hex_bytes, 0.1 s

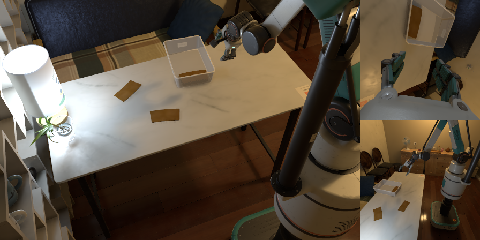R 156 951 1194, -14 83 54, -19 -56 80, 83. Camera 1926, -2 77 64, 100 3 0

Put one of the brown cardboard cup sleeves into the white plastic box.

94F7D28658258DB8974F3
